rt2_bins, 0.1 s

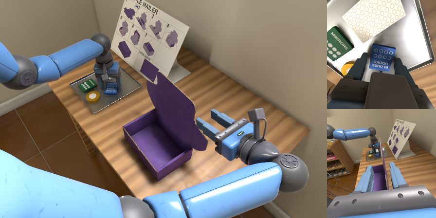R 534 -174 275, 7 96 -26, 100 -8 -1, 40. L 508 341 25, 0 0 -100, 74 -67 0, 69. Base. Camera 203 -388 774, 41 49 -77, 76 -64 0

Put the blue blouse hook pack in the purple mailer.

0 128 128 128 128 128 128 146 128 128 127 128 128 128 76 128 128 128
